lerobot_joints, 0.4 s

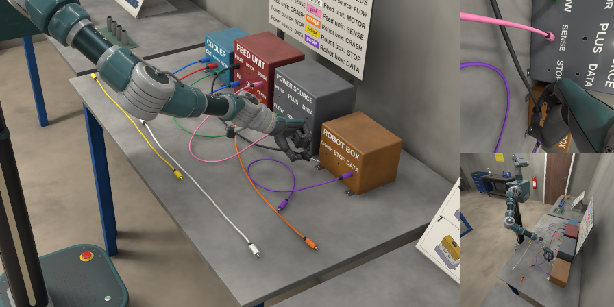R joints 40 55 -68 71 2 -32 22, 623 -456 46, 28 -69 -67, 90 43 -7, 5, tips 18 32 107, 18 60 109, 7 45 63, -10 42 56, -22 41 51. Torso joints 807. Base. Camera -196 -1547 989, 39 72 -57, 88 -48 0
{"j1.pos": 39.9, "j2.pos": 54.6, "j3.pos": -67.5, "j4.pos": 71.4, "j5.pos": 2.0, "j6.pos": -32.5, "j7.pos": 21.6, "grip.pos": 6, "thumb_x.pos": 17.9, "thumb_y.pos": 31.9, "thumb_z.pos": 107.2, "index_x.pos": 18.3, "index_y.pos": 59.7, "index_z.pos": 109.0, "middle_x.pos": 6.6, "middle_y.pos": 44.8, "middle_z.pos": 62.6, "ring_x.pos": -10.4, "ring_y.pos": 41.9, "ring_z.pos": 56.3, "little_x.pos": -21.9, "little_y.pos": 41.4, "little_z.pos": 50.9, "t1.pos": 807.3, "forward.pos": 0.0, "left.pos": 0.0, "turn_left.pos": 0.0}

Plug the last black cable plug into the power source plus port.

{"j1.pos": 41.6, "j2.pos": 63.2, "j3.pos": -72.6, "j4.pos": 81.9, "j5.pos": 6.0, "j6.pos": -19.0, "j7.pos": 12.4, "grip.pos": 0, "thumb_x.pos": 20.3, "thumb_y.pos": 56.1, "thumb_z.pos": 91.8, "index_x.pos": 23.5, "index_y.pos": 35.9, "index_z.pos": 91.0, "middle_x.pos": 6.6, "middle_y.pos": 44.4, "middle_z.pos": 62.8, "ring_x.pos": -10.6, "ring_y.pos": 42.1, "ring_z.pos": 56.1, "little_x.pos": -21.4, "little_y.pos": 41.4, "little_z.pos": 50.7, "t1.pos": 807.3, "forward.pos": 0.1, "left.pos": 0.0, "turn_left.pos": 0.0}
